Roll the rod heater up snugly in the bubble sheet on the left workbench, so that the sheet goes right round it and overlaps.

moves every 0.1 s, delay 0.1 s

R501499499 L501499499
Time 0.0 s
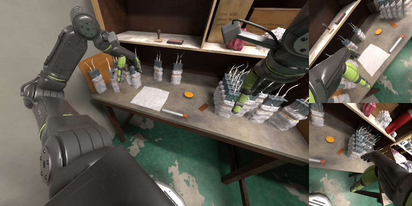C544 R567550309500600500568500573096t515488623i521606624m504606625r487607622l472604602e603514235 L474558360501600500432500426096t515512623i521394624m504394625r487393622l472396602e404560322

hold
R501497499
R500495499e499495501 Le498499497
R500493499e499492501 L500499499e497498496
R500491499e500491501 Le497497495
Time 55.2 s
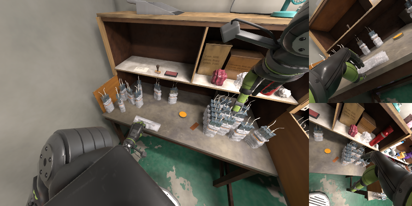C544 R567550309500600500568500573096t515488623i521606624m504606625r487607622l472604602e603514236 L482653349524571566476570433019t512481625i521449623m504446624r487447622l473445609e417612247

Le496497500
hold
hold
L499489499496499501500t503494500i500485503m500485502r500487500l499490500e494495501
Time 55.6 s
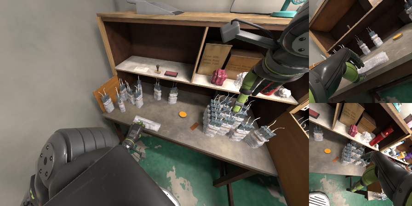C544 R567550309500600500568500573096t515488623i521606624m504606625r487607622l472604602e603514236 L482652348524572566476570433019t512481625i521449623m504446624r487447622l473445609e416611247

L499478499493499502500t503505500i500473503m500478502r500474500l500478501
L501476500490500503500t503518499i500467502m500466501r500469500l500464498
L503481504487501505500t501528500i500461500m500465501r500464500l499467496
L505486509484501506500t501524499i500471499m500474501r500475500l500479495
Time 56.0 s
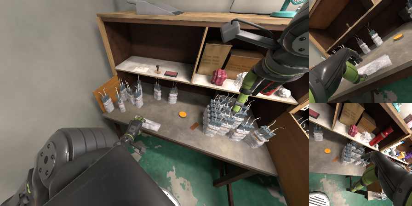C544 R567550309500600500568500573096t515488623i521606624m504606625r487607622l472604602e603514236 L482644349520581555473558423070t515496625i521411627m504411626r487413623l471410609e405604260

L506488512483500506500t500516498m500482499r500483499l501488495
L506490510486500505500i500495499r500491499l501492496
L504493504m500496499r500494499
hold
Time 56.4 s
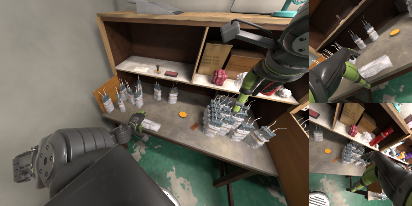C544 R567551309500600500568500573096t515488623i521606624m504606625r487607622l472604602e603514235 L484640352514591539469541414096t515512623i521394624m504394625r487394622l472397603e400598280

L500498498500500500500
hold
hold
hold
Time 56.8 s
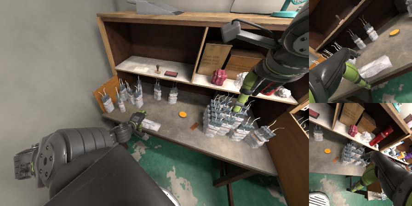C544 R567551309500600500568500573096t515488623i521606624m504606625r487607622l472604602e603514236 L484640352514591539469541414096t515512623i521396625m504394625r487393621l472396603e400598281

hold
L500500499
hold
hold
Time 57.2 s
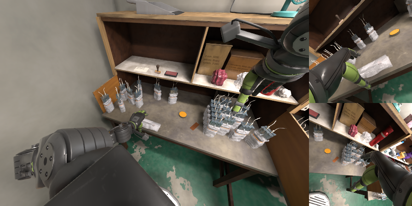C544 R567551309500600500568500573096t515488623i521606624m504606625r487607622l472604602e603514236 L484640352514591539469541414096t515512623i521396625m504394625r487393621l472396603e400598281

hold
L484494499499500501500
L467487498497500501500
L457483498497500501500e477460475
L454482498497500501500e484468461
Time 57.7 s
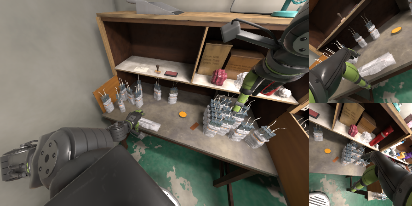C544 R567551309500600500568500573096t515488623i521606624m504606625r487607622l472604602e603514235 L474637352513592536469538413096t515512623i521396625m504394625r487393621l472396603e392586275

L455483498497500502500e496486451
L463485498498500502500e506503452
L479490499e506506470
L494496499e503503490
